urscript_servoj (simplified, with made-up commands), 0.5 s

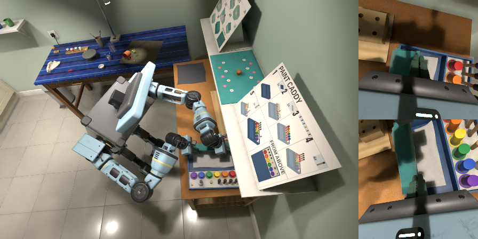R joints 112 13 -77 105 51 -86 60, 545 56 97, 51 26 -82, 46 -89 0, 2. L joints 116 16 -76 72 45 -93 78, 715 140 96, 51 26 -82, 46 -89 0, 2. Torso joints 305. Base. Camera 748 -309 1127, -33 43 -84, 88 45 -12
right: servoj([1.9604, 0.2294, -1.3369, 1.8303, 0.8925, -1.4941, 1.0412])
right: rq_move(250)
left: servoj([2.0298, 0.2749, -1.3275, 1.2508, 0.7846, -1.6171, 1.3620])
left: rq_move(250)
set_torso([0.305])
set_base([0.000, 0.000, 0.0000])

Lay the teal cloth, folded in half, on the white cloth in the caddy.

right: servoj([1.9119, 0.3332, -1.3667, 1.8399, 0.8651, -1.4021, 0.9850])
right: rq_move(253)
left: servoj([1.9993, 0.1416, -1.3490, 1.0602, 0.7398, -1.5316, 1.3503])
left: rq_move(254)
